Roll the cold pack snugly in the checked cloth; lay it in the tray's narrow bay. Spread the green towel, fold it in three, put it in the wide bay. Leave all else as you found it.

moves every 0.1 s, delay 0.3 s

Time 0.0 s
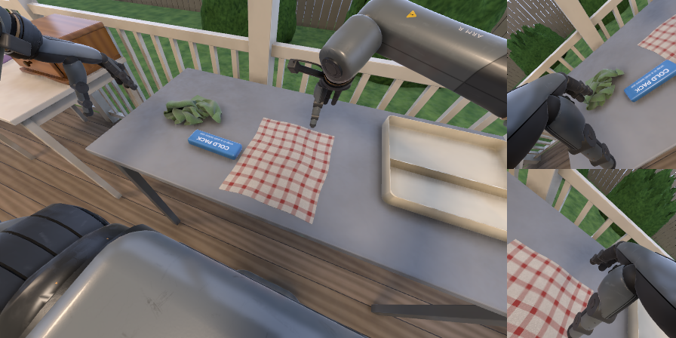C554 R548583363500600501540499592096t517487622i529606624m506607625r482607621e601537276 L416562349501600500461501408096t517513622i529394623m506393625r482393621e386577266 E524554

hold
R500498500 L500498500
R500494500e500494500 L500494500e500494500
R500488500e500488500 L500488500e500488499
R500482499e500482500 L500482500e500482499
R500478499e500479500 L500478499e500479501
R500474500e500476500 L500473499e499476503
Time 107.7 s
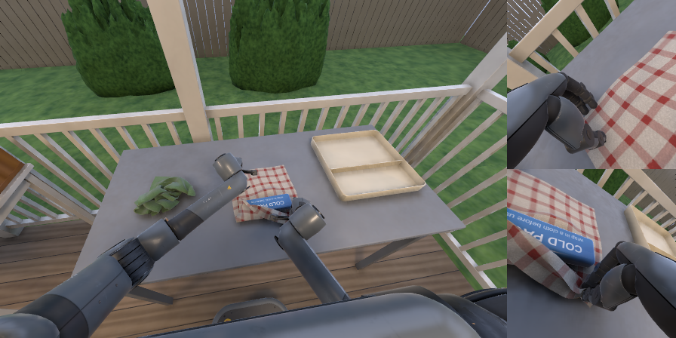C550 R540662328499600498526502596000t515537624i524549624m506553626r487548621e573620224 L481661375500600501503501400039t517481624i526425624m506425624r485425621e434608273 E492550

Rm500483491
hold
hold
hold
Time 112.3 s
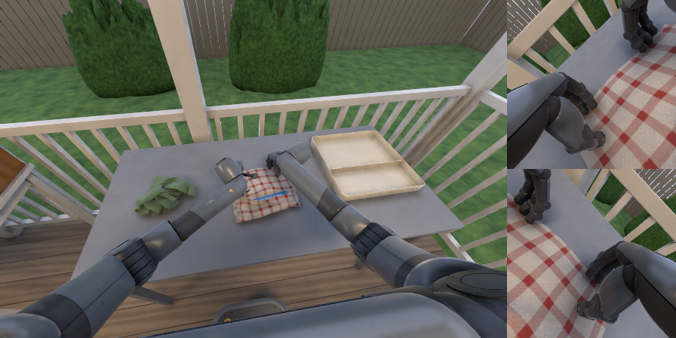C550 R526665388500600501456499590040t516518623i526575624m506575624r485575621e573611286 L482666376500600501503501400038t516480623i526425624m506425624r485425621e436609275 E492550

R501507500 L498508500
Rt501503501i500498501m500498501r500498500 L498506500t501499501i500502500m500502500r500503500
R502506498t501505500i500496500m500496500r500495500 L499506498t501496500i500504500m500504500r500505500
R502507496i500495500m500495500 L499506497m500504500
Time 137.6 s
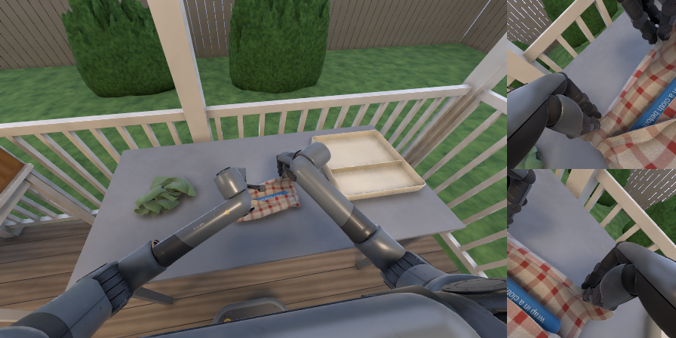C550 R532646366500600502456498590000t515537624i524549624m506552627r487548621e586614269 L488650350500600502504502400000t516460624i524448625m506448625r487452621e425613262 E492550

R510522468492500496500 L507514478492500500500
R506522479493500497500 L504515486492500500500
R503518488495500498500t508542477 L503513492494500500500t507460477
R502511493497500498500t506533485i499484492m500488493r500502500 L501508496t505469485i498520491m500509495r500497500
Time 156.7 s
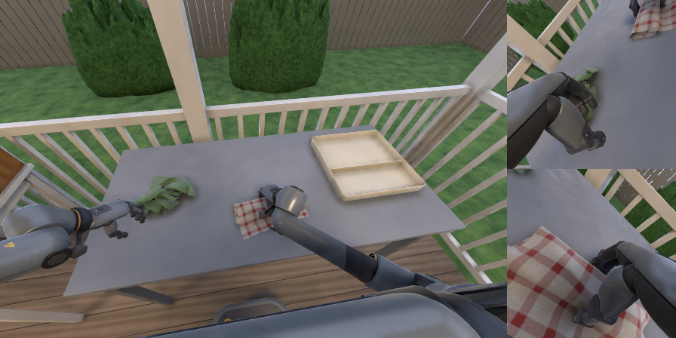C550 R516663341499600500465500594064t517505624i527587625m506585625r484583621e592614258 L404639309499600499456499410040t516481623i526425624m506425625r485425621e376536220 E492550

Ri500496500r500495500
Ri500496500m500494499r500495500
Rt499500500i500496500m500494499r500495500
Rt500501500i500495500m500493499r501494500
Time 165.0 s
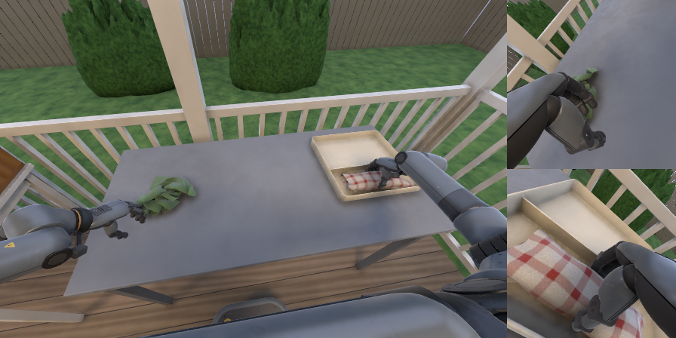C550 R634661375500600500483500599062t516496623i526576625m506574625r485572621e615586270 L404639309499600499456499410040t516481623i526425624m506425625r485425621e376537220 E492550

Rt500502500i502516500m500518500r499516500
R500499501i501515499m500514500r499514499
Rt500498500i501506500m500506500
hold
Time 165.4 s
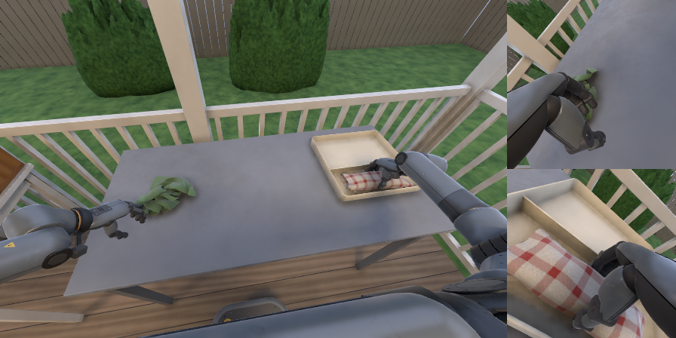C550 R634661375500600500483500599064t517501624i527582625m506581625r484580622e615586270 L404639309499600499456499410040t516481623i526425624m506425625r485425621e376537220 E492550

Ri500499500
hold
hold
R500492500
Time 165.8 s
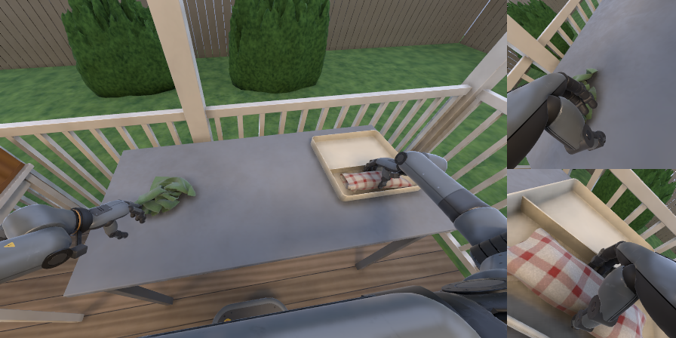C550 R634661375500600500483500599079t516499624i528594625m506594625r483594621e615586270 L404639309499600499456499410040t516481623i526425624m506425625r485425621e376536220 E492550

R500481500
R500468500e512482492
R497460499500499500500t500501500i500499500r500498500
R485460498500497500500t500505501i500497501m500499500r501494500
R470468495500495501500t500502500i500498500m500498500r500498500
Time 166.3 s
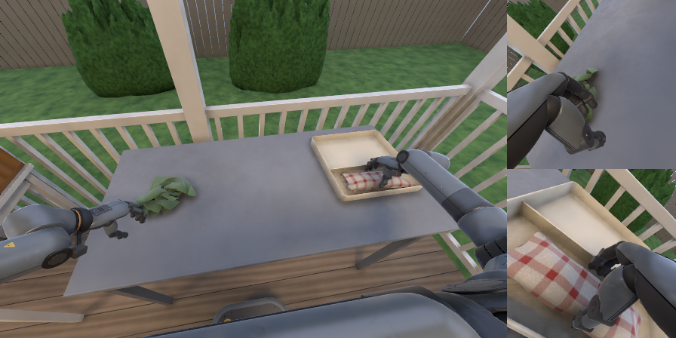C550 R634657375500600500483500599078t516499624i528594625m506594625r483594621e617585269 L404639309499600499456499410040t516481623i526425624m506425625r485425621e376536220 E492550

R457482493500492501500t500505500i500497500m500499500r500496500
R449494492500491500500t500500499i500500499m500498500r500501500
R445500492500491500500t500502500i500499500
R445501492500490501500t500508500i500495500m500496499r500501500
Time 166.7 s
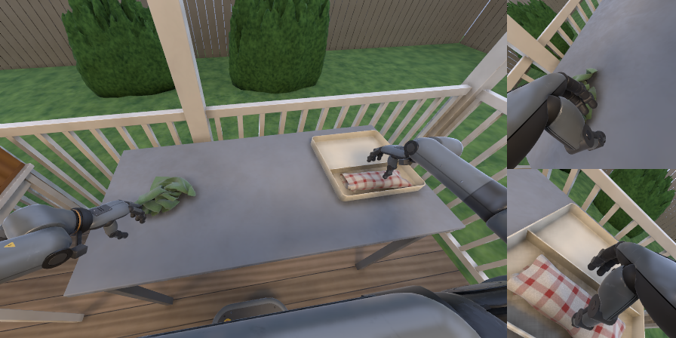C550 R625640374500600500478500598073t517502624i528591625m506593625r484591621e623575263 L404639309499600499456499410040t516481623i526425624m506425625r485425621e376537220 E492550

R445502492500490501500t500501500i500499500m500500499r500499500
R445502492500490500500t500506500i500496500m500499500r500498500
R445501492500490500500t500498500i500501500m500498501r500498500
R445501491500490501500t500499500i500499500r500498500
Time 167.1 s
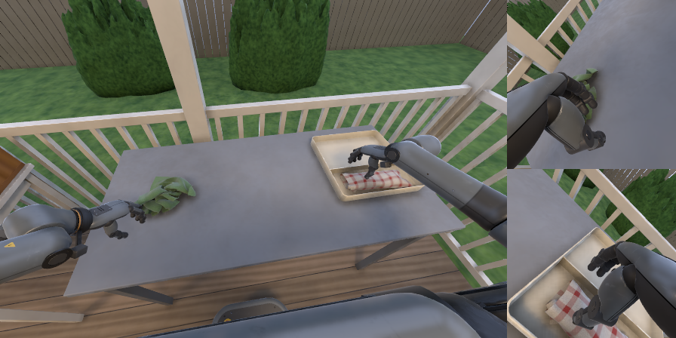C550 R605640370500600500466500594068t517506624i527589625m506591625r483591621e623576260 L404639309499600499456499410040t516481623i526425624m506425625r485425621e376537220 E492550

R445501491500490501500m500497500r500498500
R445501492500490500500t500501500i500498500m500498500r500498500
R446501492500491500500t500503500m500499500r500498500
R445501492500491501500t501508500i500495500m500498500r500497500
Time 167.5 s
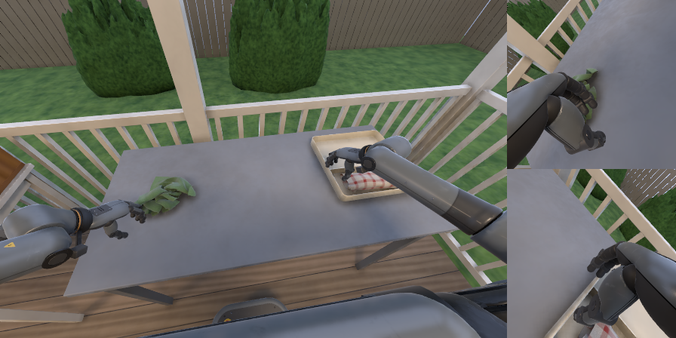C550 R581641367500600500453500588064t517507624i527587625m506589625r484589621e621580262 L404639309499600499456499410040t516481623i526425624m506425625r485425621e376537220 E492550

R445501491500490501500t500501500i500499500m500499500
R446501491500490500500t500506500i500496500m500497500r500497500
R445501491500490500500t500499500i500499500
R445501492500490500500t500500499i500498500m500497500r500498500
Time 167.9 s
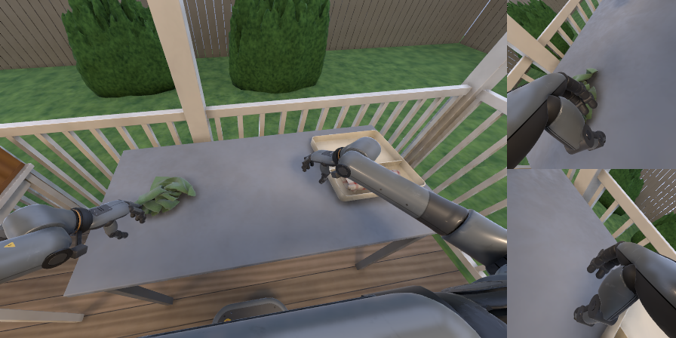C550 R558642363500600500441500581059t517510624i527585625m506587625r484586621e617586266 L404639309499600499456499410040t516481623i526425624m506425625r485425621e376537220 E492550

R445501492500490501500t500498500
R446501491500490501500t500501500i500498500m500497500r500498500
R445501491500490500500t500505500i500497500m500499500
R445501491500491500500t500502500i500498500m500498500r500498500
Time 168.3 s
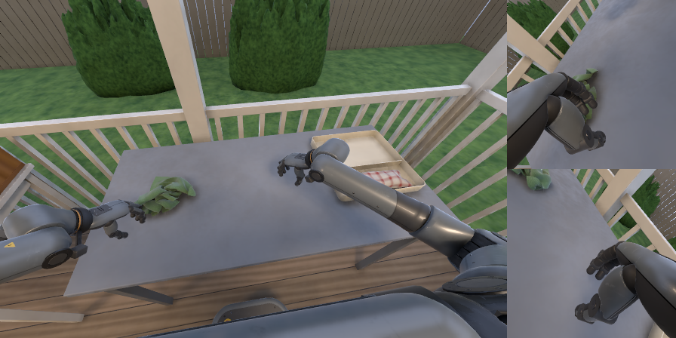C550 R534642359500600500429500571054t517512624i527582625m506584625r484583621e609593274 L404639309499600499456499410040t516481623i526425624m506425625r485425621e376537220 E492550

R446501492500491500500t500503500i500498500r500498500
R445501491500490501500t500508499i500495499m500496499r500497500
R446501492500490501500t500501500i500499500m500499500
R446502492500491500500t500505500i500496500m500497500r500498500
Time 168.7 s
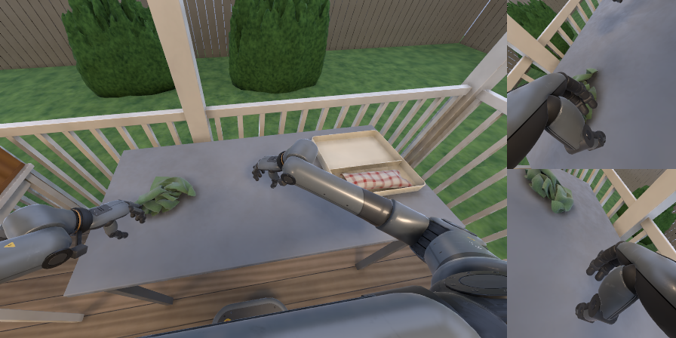C550 R511643355500600500420500560049t517515623i527580625m506582625r484581621e598598283 L404639309499600499456499410040t516481623i526425624m506425625r485425621e376537220 E492550

R445503494500490500500t500497500i500501500
R445505496500490501500t500498500i500500501r500499500
R445507499500491501500i500501500r500499500
R446508501501491500500
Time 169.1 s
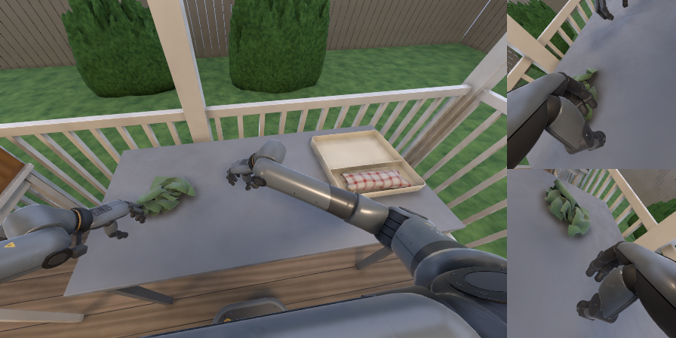C550 R487644352500600499412500548043t517518623i526577625m506579625r485578621e583601292 L404639309499600499456499410040t516481623i526425624m506425625r485425621e376537220 E492550

R447510505501490500500
R448513508500491501500
R449515510500491501500
R453515511501492501500
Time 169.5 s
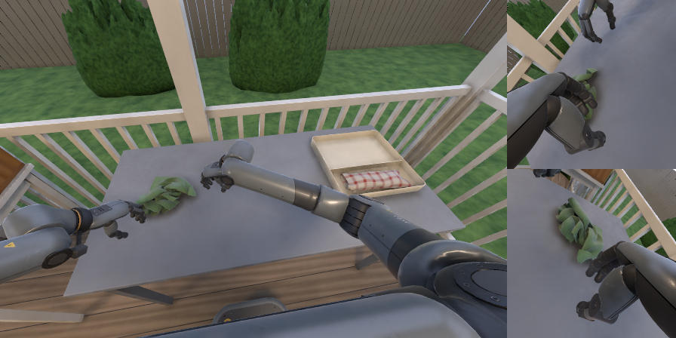C550 R463646351501600499406501535043t517517623i526577625m506577625r485577621e563601299 L404639309499600499456499410040t516481623i526425624m506425625r485425621e376537220 E492550

R464511509501494501500
R477507506501496501500
R489503503
hold
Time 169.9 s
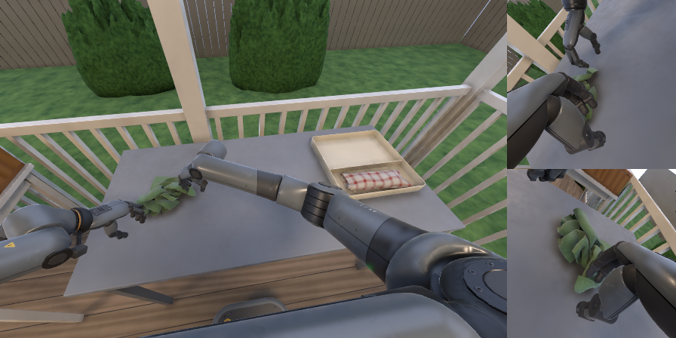C550 R440653355501600499402501520043t517517623i526577624m506577625r485577621e535592303 L404640309499600499456499410040t516481623i526425624m506425625r485425621e376537220 E492550

hold
R501500501500500500500
hold
R500500500
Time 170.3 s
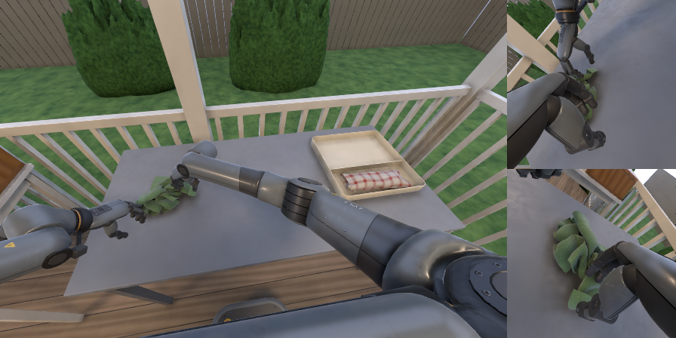C550 R435654356500600500402500518043t517517623i526577624m506577625r485577621e530590303 L404640309499600499456499410040t516481623i526425624m506425625r485425621e376537220 E492550

hold
hold
hold
R500500501
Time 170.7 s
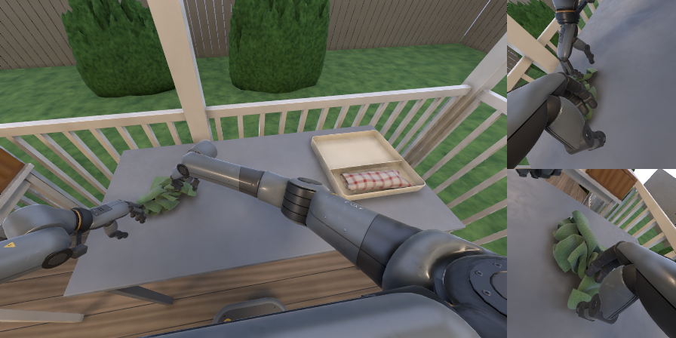C550 R435655356500600500402500518043t517517623i526577624m506577625r485577621e530590303 L404640309499600499456499410040t516481623i526425624m506425625r485425621e376537220 E492550

hold
R500500500
hold
hold
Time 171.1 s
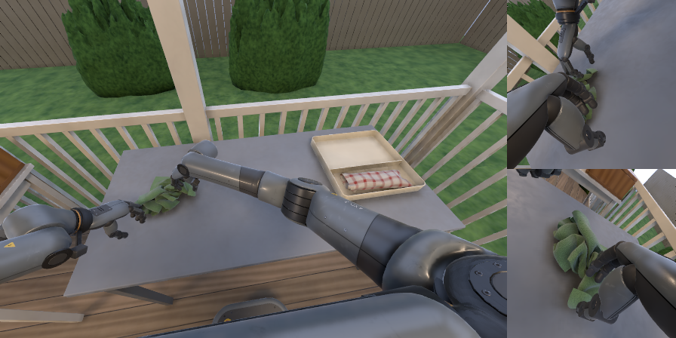C550 R435655356500600500402500518043t517517623i526577624m506577625r485577621e530590303 L404639309499600499456499410040t516481623i526425624m506425625r485425621e376537220 E492550

R504504502
R507509503t500499500i500501500m500501500r500501500
R507515503
R504518502
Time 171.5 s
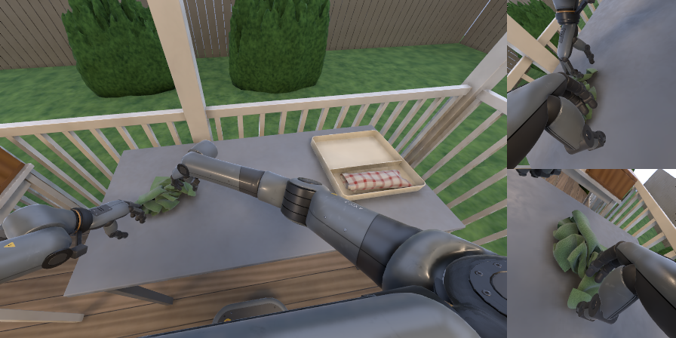C550 R435655356500600500402500518043t517517623i526577624m506577625r485577621e530590303 L404639309499600499456499410040t516481623i526425624m506425625r485425621e376537220 E492550

R501517500
R500514499e495498500
R500508500
hold
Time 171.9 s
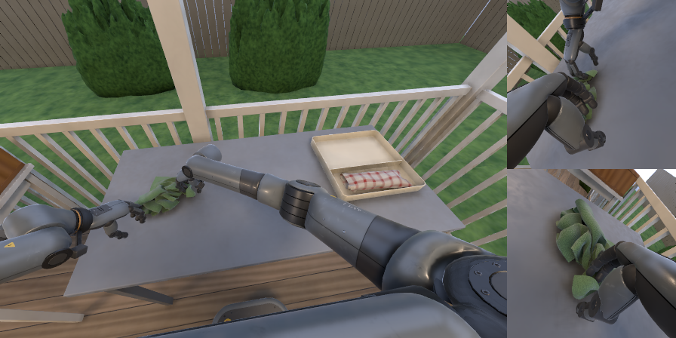C550 R438661357500600500402500518045t517516623i526577624m506578625r485578621e529591302 L404639309499600499456499410040t516481623i526425624m506425625r485425621e376537220 E492550

hold
Rt500503500i500498500m500499501r500497500
R501503500t500505500i500496500m500496501r500495500
Ri500495500r500495500
Rt500504500i500496500m500496500r500495500
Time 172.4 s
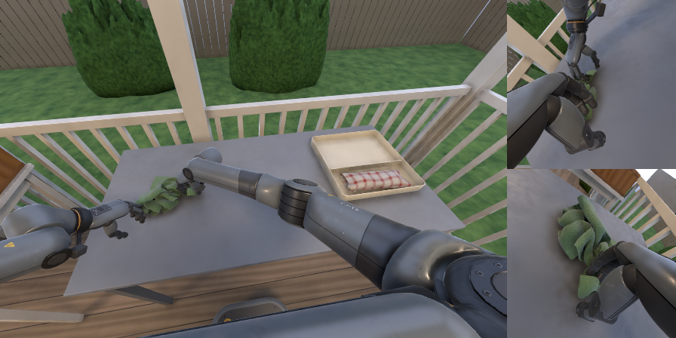C550 R437663358499600500402499518044t517516623i526577624m506577624r485578621e528590302 L404639309499600499456499410040t516481623i526425624m506425625r485425621e376536221 E492550

Rt500504500i500496500m500496500r500495500
Ri500496500m500496500r500495500
Rt500503500i500496500m500496500r500495500
Rt500503500i500496500m500496501r500495500
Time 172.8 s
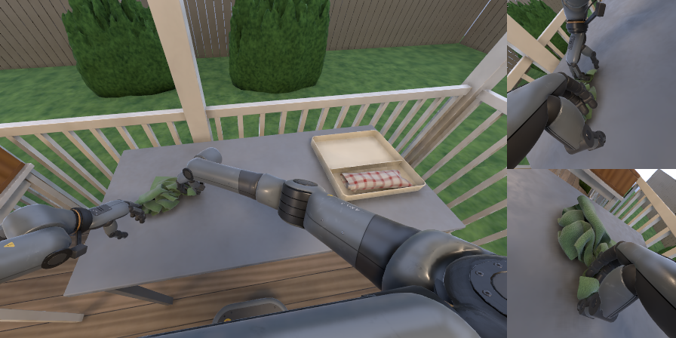C550 R437663358499600500402499518035t517521623i526573624m506573624r485572621e528590302 L404639309499600499456499410040t516481623i526425624m506425625r485425621e376536221 E492550

Rt500504500i500495500r500495500
Ri500495500m500496501r500495500
Rt500504500i500495500m500496500r500495500
Rt500504500i500495500m500495500r500495500
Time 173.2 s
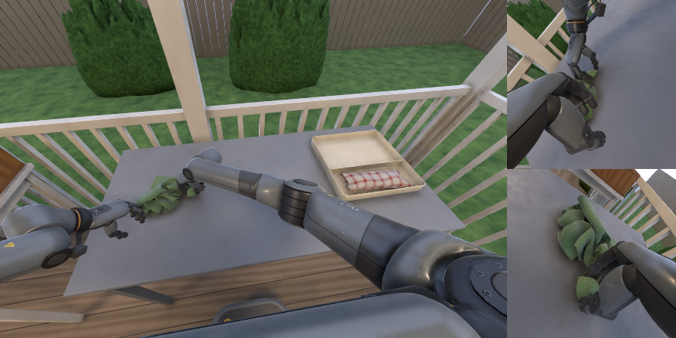C550 R437663357499600500402499518028t517524623i526569625m506569624r486566621e528590302 L404639309499600499456499410040t516481623i526425624m506425625r485425621e376536220 E492550

Rt500504500i499495500m500496500r500494500
Rt500504500i499494500m500496501r501494500
Rt500504500i499494500m500496501r501494500
Rt500505500i499493499m500496500r501494500
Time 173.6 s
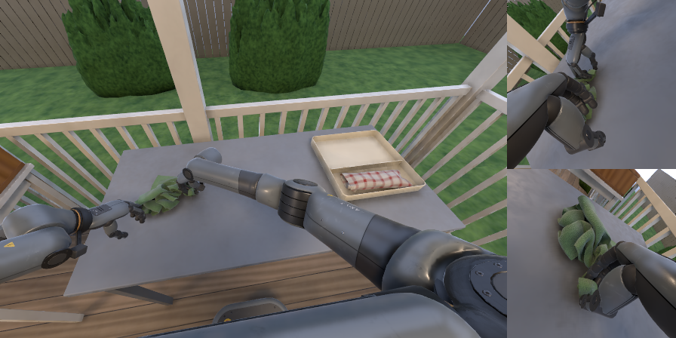C550 R437663358499600500402499518019t517529623i525564625m506565624r486560621e528590302 L404639309499600499456499410040t516481623i526425624m506425625r485425621e376536220 E492550

Rt500505500i499492499m500495500r501494500
Rt500506499i499493499m500496500
Rt500507500i499493500m500496501r500497499
Ri499493499m500496501
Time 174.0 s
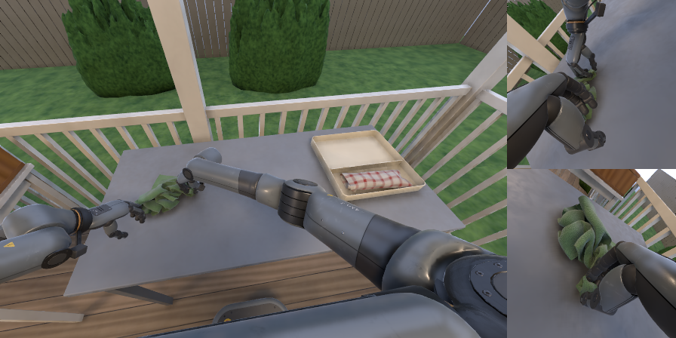C550 R437663358499600500402499518010t517532624i524558625m506560624r487552621e528590302 L404639309499600499456499410040t516481623i526425624m506425625r485425621e376536221 E492550

Rt501504499i500496499m500500501r500501500
Rt502521493i499486495m500494498r500499500
Rt505536484i498478490m500490495
Rt507544476i498472486m500487494r500499500
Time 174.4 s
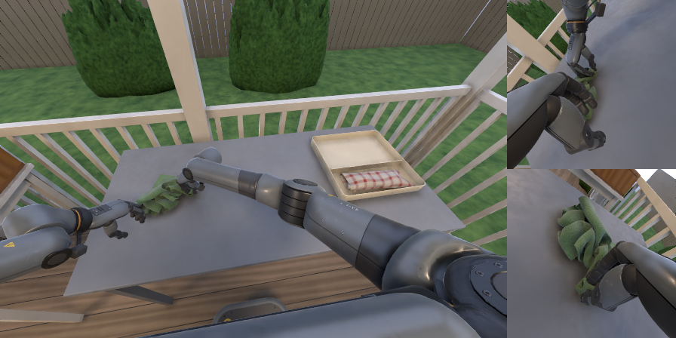C550 R437663358499600500402499518005t516534625i524554626m506557625r487548621e528590302 L404639309499600499456499410040t516481623i526425624m506425625r485425621e376536221 E492550

Rm500487494
hold
hold
hold
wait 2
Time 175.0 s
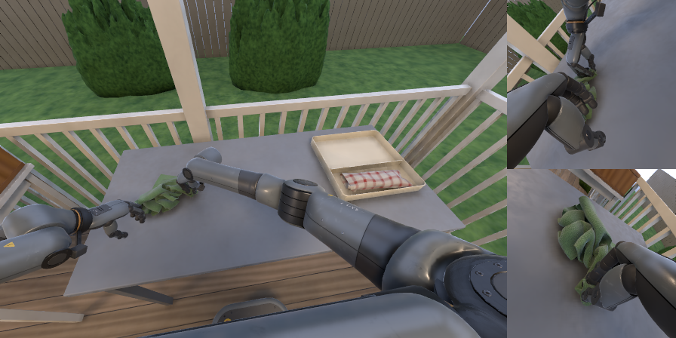C550 R437663358499600500402499518002t516536624i524553626m506556625r487547621e528590302 L404639309499600499456499410040t516481623i526425624m506425625r485425621e376536221 E492550

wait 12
R503503500
R502497500
R502490500
R501485501
R501485501
R500490499
R500496499
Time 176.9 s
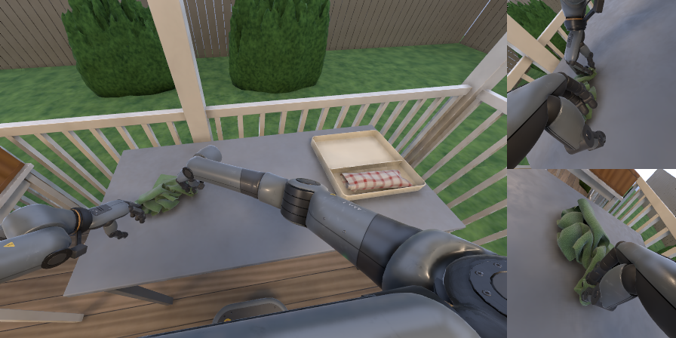C550 R438660357500600500402500518002t516536624i524553626m506556625r487547621e530590302 L404639309499600499456499410040t516481623i526425624m506425625r485425621e376536220 E492550

hold
hold
hold
R508499497 L504501508500502500500
R518497493 L510503517501504500500
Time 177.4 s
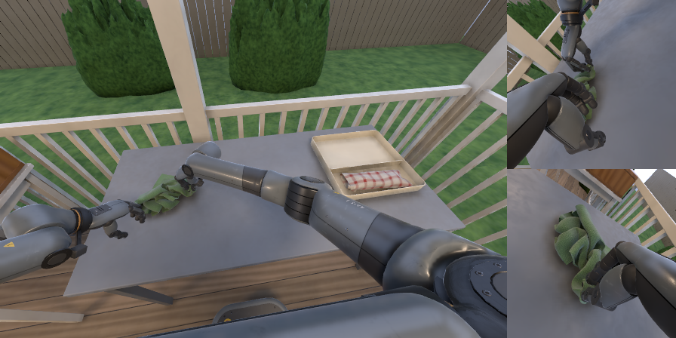C550 R438657357500600500402500518002t516536624i524553626m506556625r487547621e532590304 L404639309499600499456499410040t516481623i526425624m506425625r485425621e376536220 E492550

R532497487 L519506530501507500500
R543496483 L525508540500510500500
R549495481499499500500 L530508546501512500500
R551494480 L531509547501512500500
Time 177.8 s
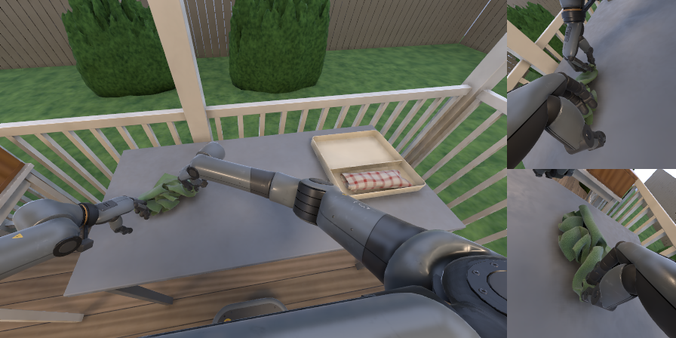C550 R443656355500600500402500518002t516536624i524553626m506556625r487547621e538592304 L407640314500600500452500412040t516481623i526425624m506425625r485425621e375544219 E492550

R551495480e556505488 L530509547501512501500
R550495479e554501486 L529509547501512500500
R549495479i498472486 L528509546501511500500
R547495480 L526508543501510500500
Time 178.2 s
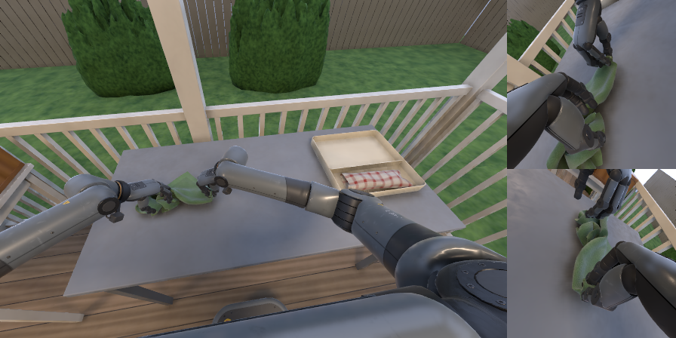C550 R466653346500600500402499517002t516536624i524553626m506556625r487547621e567599300 L420645336500600499436499423040t516481623i526425624m506425625r485425621e378575236 E492550

R537496485499499500500 L521506533501508500500
R524498490 L514504522501505500500
R511499495 L506502510501503500500
hold
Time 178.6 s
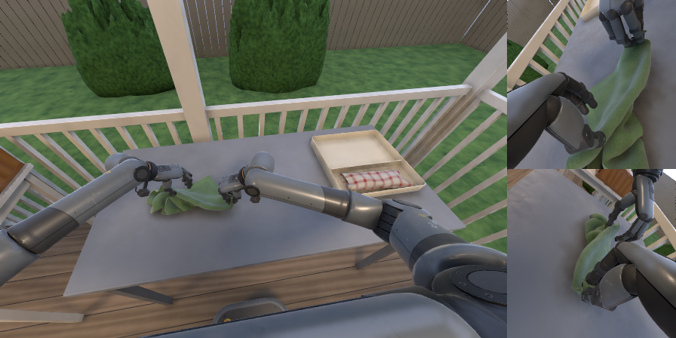C550 R483651339500600500402500517002t516536624i524553626m506556625r487547621e583599294 L430649352500600500426500432040t516481623i526425624m506425625r485425621e385583252 E492550

hold
hold
L500500500
hold
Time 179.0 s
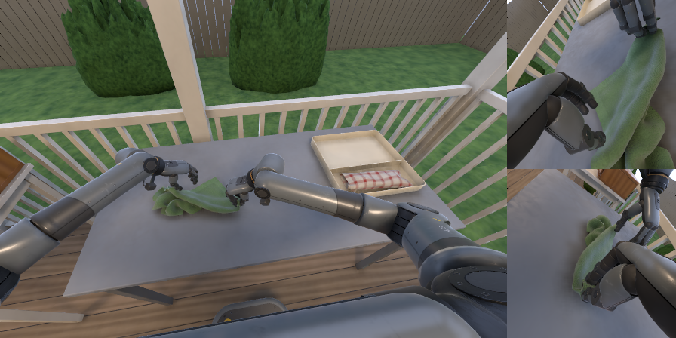C550 R488651337499600500401500517002t516536624i524553626m506556625r487547621e590598291 L433649356500600500424500435040t516481623i526425624m506425625r485425621e389585259 E492550

L501500501
L506502504
L513504509
L525508518
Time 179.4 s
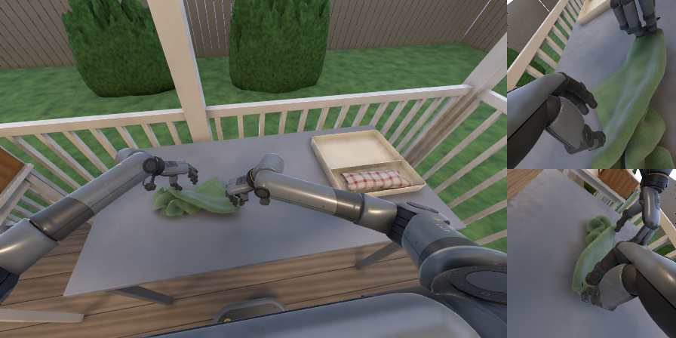C550 R488651337500600499401500517002t516536624i524553626m506556625r487547621e589598291 L433650356500600500424500435040t516481623i526425624m506425625r485425621e389585259 E492550

L534511525
L540514528
L538516527
L526520518
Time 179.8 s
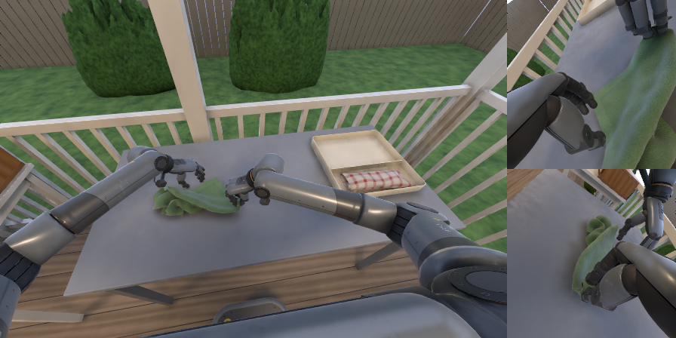C550 R488651337500600500401500517002t516536624i524553626m506556625r487547621e589598292 L440652362501600500424500435040t516481623i526425624m506425625r485425621e393588264 E492550

L512523509
L504522502
L501517500
L499510500
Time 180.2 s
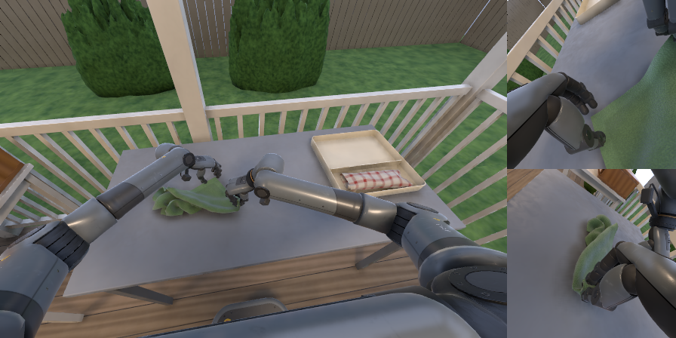C551 R488651337500600499401500517002t516536624i524553626m506556625r487547621e589598291 L453661372500600500424500435040t516481623i526425624m506425625r485425621e408593276 E492550

L499506499
Lt500500501
L499506499
R500500501
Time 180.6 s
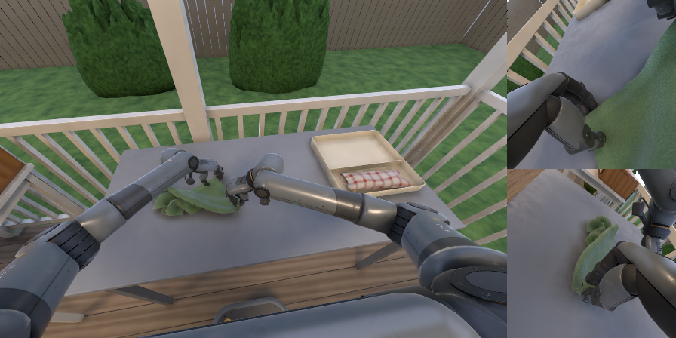C550 R488651337500600500401500517002t516536624i524553626m506556625r487547621e589598292 L454665373500600500424500435040t517481623i526425624m506425625r485425621e410594277 E492550

L498504499
L498503499t500497500i500502500m500503500r500503500
L497502498t500495500i500504500m500505500r500505500
L496503497500500500500m500505500r500505500
L496503496499500501500t500495500i500504500m500505500r500505500
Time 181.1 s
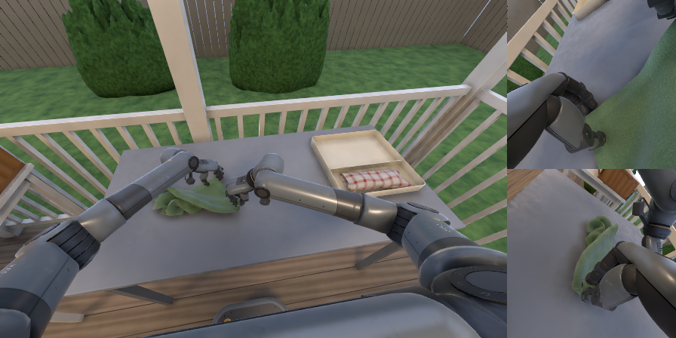C550 R488651337500600500401500517002t516536624i524553626m506556625r487547621e589598292 L454665373500600500424500435040t517481624i526425624m506425625r485425621e410594277 E492550

L497503497t500496500i500504500m500505500r500505500
L497503497499500501500t500496500i500504500m500505500r500505500
L497503497t500496500i500504500m500505500r500505500
L497502497t500496500i500504500m500505500r500505500
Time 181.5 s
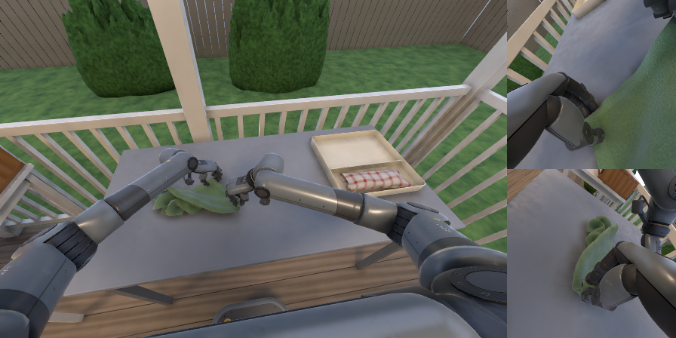C550 R488651337500600500401500517002t516536624i524553626m506556625r487547621e589598292 L453665372499600499424498435027t517475624i526430624m506432625r486432621e409594276 E492550

L496502497t500496500i500504500m500505500r500506500
L496503497t501496500i500504500m500505500r500506500
L496502497t500496500i500504500m500505500r501506500
L497502497t500497500i500504500m500505500r501506500
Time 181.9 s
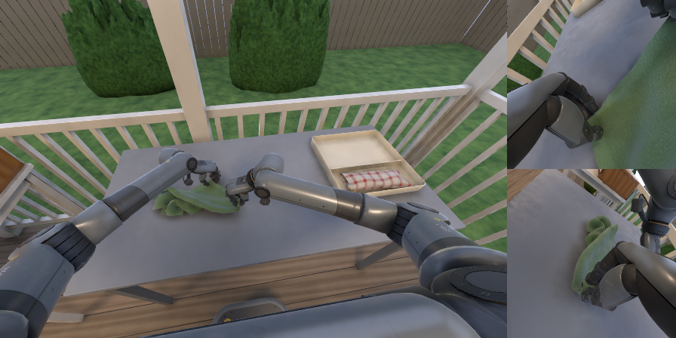C550 R488651337500600500401500517002t516536624i524553626m506556625r487547621e589597292 L452665371498600499424498435018t516471623i525434624m506438625r486438621e408593276 E492550

L497502497t500497500i500504500m500506499r501506500
L497502497t500496500i500504500m500507499r501506500
L497503497i500505500m500507499r501506499
Lt500495500i500505500m500507499
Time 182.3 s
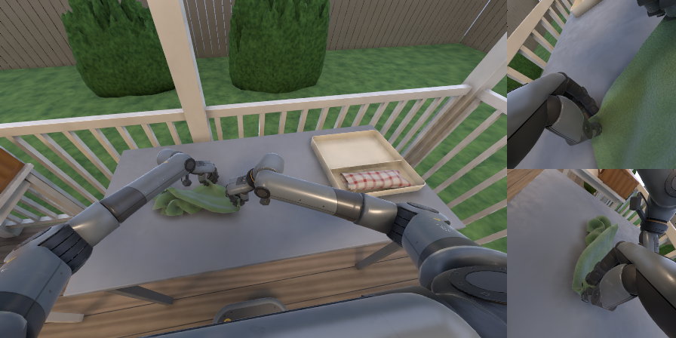C550 R488651337500600499401500517002t516536624i524553626m506556625r487547621e589597292 L451665370498600499424498435009t517466623i525439625m506442625r487446621e407593275 E492550

Lt500495500i499506500m500502499
Lt500499499i499507499r500501500
L497502499i499508499
L497497499t501489497i499507497m500506497
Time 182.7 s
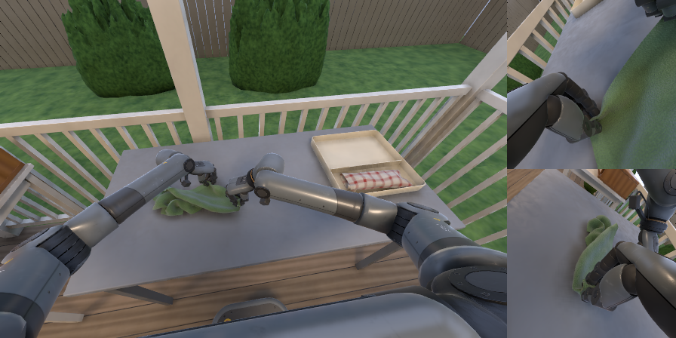C550 R488651337500600500401500517002t516536624i524553626m506556625r487547621e589597292 L450664369498600499424498435004t516465624i524443626m506446626r487452621e406594274 E492550

L498490499t503473491i499514494m500510496
L499485499t506460481i498520489m500513493e492492500
L500483499t506459477i498524487m500514492
L500489499
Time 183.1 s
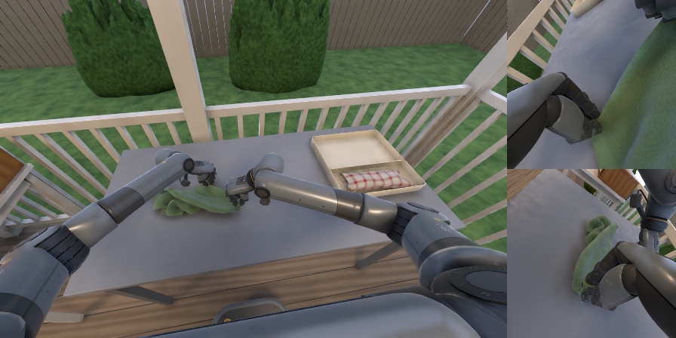C550 R488651337500600499401500517002t516536624i524553626m506556625r487547621e589597291 L450663369498600499424498435001t516464624i524447625m506447625r487453621e406593274 E492550

hold
hold
hold
Lm500515492
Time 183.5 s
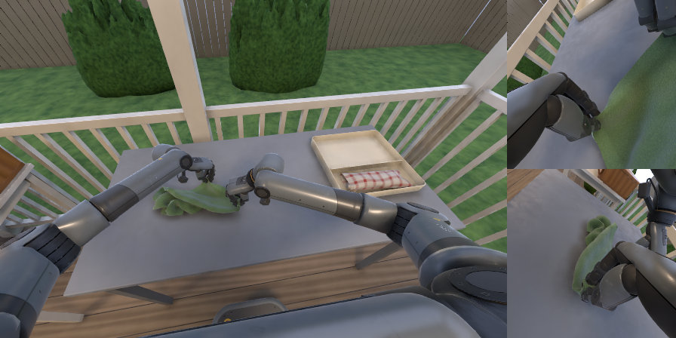C550 R488651337500600499401500517002t516536624i524553626m506556625r487547621e589597292 L450658369498600499424498435000t517461623i524446625m506446625r487453621e403591274 E492550

R501497500 L501495498
R504491502 L502488495500499500500
R508481505 L503477489500498500500
R513471508 L505464482500498500500
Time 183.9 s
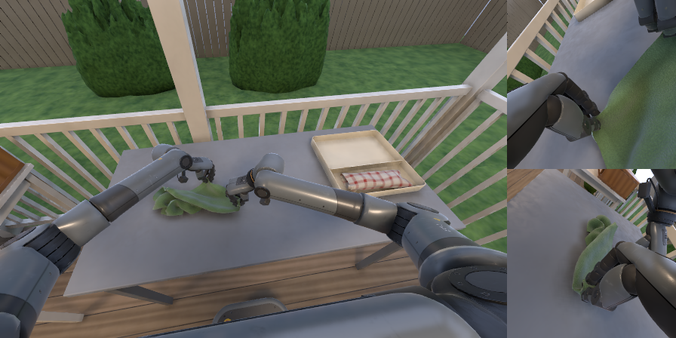C550 R488651337500600499401500517002t516536624i524553626m506556625r487547621e589598291 L450658369498600499424498435000t517460623i524445625m506446625r487453621e403591273 E492550

R516464509 L507455478500498500500
R517462510 L508453476500498500500
R517461510 L508451476500498499500
R516462510500501499500 L508452476499498499500
